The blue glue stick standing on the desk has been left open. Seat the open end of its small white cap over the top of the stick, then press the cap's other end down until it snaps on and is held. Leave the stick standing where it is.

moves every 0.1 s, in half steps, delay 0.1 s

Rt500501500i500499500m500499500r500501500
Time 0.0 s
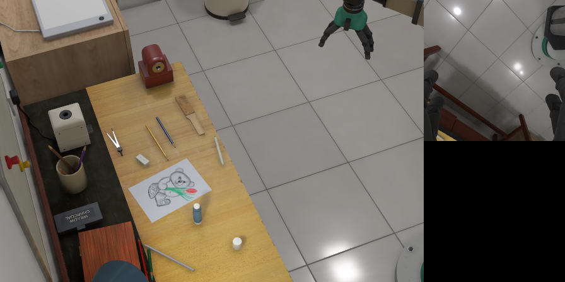C550 R593848636500600500591500459126t518426647i518574647m482574647r482426647e614786622

R498500496500494500500t500509500i500491500m500491500r500509500
R493500489502486502500t500512500i500488500m500488500r500512500
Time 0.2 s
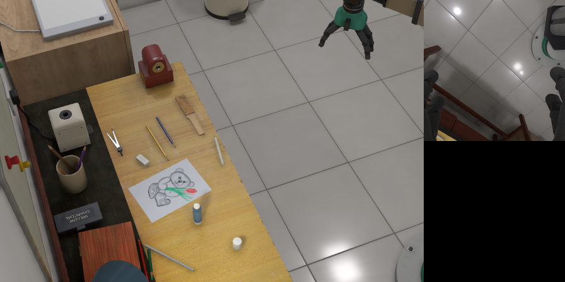C550 R593848636500600500592500460126t518427647i518573647m482573647r482427647e614786622

R485500473504470504500t500511500i500489500m500489500r500511500
R477500456505452506500t500508499i500490499m500490499r500510499
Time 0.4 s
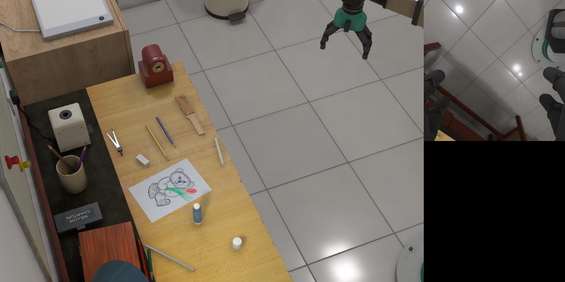C550 R592848635499600501594501467111t518436647i518564647m482564647r482436647e613786620

R470500443507438507500t500506500i500489500m500489500r500511500
R465498433509426509500t500505500i500489500m500489500r500511500
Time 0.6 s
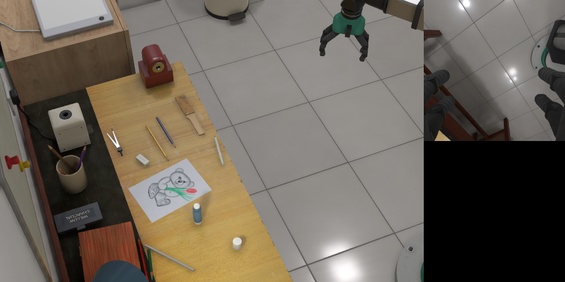C550 R589848629496600503599504488101t518441647i518558647m482558647r482442647e613786616

R460498430511420511500t500506500i500488500m500488500r500512500
R460496430513420509500t500507500i500489500m500489500r500511500
